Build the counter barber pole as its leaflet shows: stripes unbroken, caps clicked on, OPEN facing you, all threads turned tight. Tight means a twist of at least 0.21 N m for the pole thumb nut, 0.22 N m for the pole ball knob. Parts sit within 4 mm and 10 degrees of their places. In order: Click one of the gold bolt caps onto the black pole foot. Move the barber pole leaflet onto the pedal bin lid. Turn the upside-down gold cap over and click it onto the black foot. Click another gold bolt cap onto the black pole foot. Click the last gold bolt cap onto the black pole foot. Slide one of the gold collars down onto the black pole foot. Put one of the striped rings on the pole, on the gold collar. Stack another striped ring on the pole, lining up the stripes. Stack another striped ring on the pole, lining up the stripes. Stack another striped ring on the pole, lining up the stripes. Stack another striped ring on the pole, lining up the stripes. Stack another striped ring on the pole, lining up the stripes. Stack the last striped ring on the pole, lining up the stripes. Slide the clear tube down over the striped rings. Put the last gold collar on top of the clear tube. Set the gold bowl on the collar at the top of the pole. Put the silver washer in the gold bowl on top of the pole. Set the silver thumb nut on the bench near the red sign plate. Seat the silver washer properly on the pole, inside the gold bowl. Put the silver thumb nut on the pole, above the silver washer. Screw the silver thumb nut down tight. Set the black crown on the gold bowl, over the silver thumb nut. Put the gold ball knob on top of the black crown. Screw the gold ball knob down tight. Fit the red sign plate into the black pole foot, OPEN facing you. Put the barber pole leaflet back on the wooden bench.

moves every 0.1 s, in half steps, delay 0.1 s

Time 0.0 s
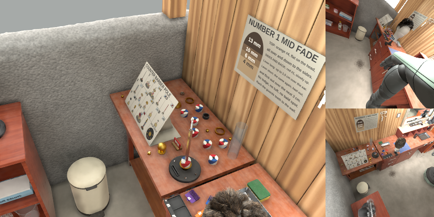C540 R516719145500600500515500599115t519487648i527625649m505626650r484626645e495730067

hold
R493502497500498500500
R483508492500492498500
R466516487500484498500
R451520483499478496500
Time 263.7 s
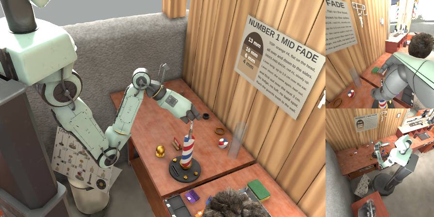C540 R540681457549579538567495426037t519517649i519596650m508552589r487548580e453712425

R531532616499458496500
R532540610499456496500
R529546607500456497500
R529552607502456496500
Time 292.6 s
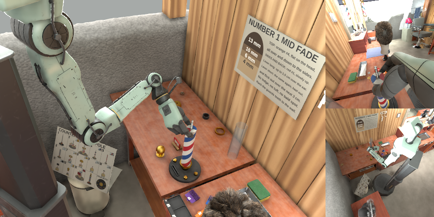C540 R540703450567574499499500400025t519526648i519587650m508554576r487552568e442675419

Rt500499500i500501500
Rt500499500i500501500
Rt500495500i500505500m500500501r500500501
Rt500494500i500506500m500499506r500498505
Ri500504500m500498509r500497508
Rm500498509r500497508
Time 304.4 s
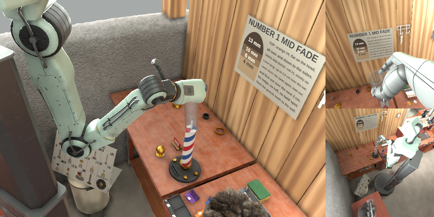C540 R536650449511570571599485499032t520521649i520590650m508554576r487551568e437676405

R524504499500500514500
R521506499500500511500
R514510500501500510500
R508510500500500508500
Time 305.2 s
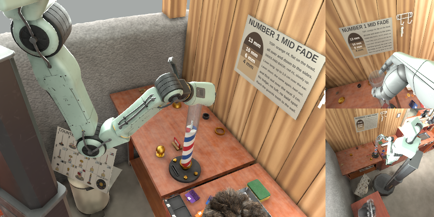C540 R542653449500571571600500500032t519521649i520590650m508554576r487551568e449674405

R499514501
R499532501
R500554500
R500570500
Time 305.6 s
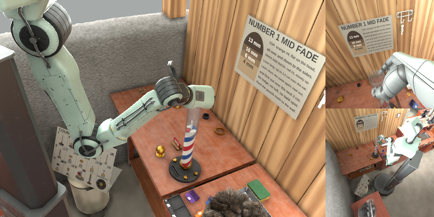C540 R542660449500571571600500500032t519521649i520590650m508554576r487551568e444675405

R499580499
R499584499
R500586500
R500586500
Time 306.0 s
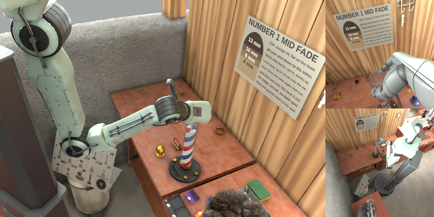C540 R542678449500571571600500500032t519521649i520590650m508554576r487551568e433676405

R500584500
R499582499
R499578499
R500568500
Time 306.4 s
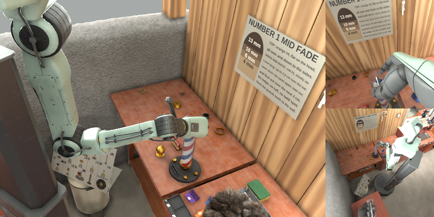C540 R542697449500571571600500500032t518521649i520590650m508554576r487551568e427676405

R501550499
R501534499t502510499
R499528499
R500528503
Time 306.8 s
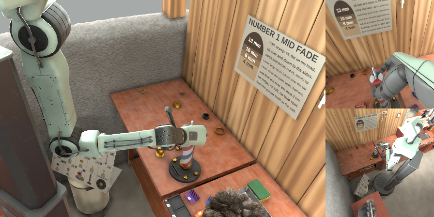C540 R542704448501570571600499500032t522520649i520589650m508554576r487551568e426676405

R498520504t497511498
R498512504
hold
Rt501510499
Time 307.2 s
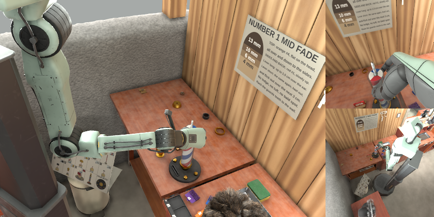C540 R542707449500571571600500500032t518520648i520589650m508554576r487551568e426676405

Rt501508499i501493499
Rt500502500i500497500
Rt500499500i500501500
hold
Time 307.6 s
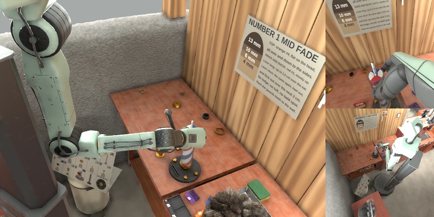C540 R542707449501571571600500500033t518519649i519590650m508554576r487551568e426676405

Rt500499500
Ri500501500
Rt500497500i500503500
Rt501494500i500507500m500499504r500499503
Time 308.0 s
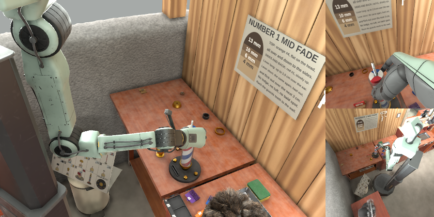C540 R542707449501571571600499500036t518517649i519592650m508554576r487551568e426676405

Rt501491500i500510500m500499508r500498507
Rt501494500m500498509r500497508
Rm500500507r500499507
Rm500500505r500500505
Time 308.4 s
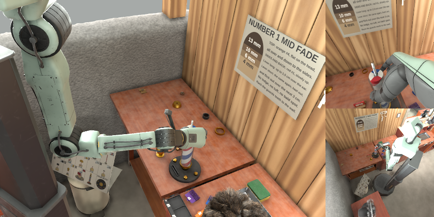C540 R542707449501571571600499500047t519510649i519601650m508552585r487548575e426676405

R500498500r500500503
R500486500t500501500m500500502
R500468500r500500501
R500448500
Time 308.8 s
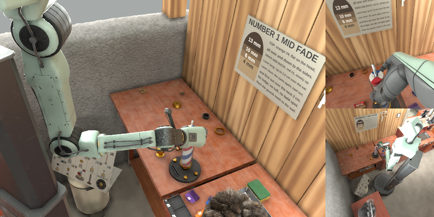C540 R542703449501571571600499499048t519510649i519602650m508552589r487548579e426676405

R501432501497502500500
R505420506490508501500
R511416515486514502500t500501500
R523428533483518502500i500499500
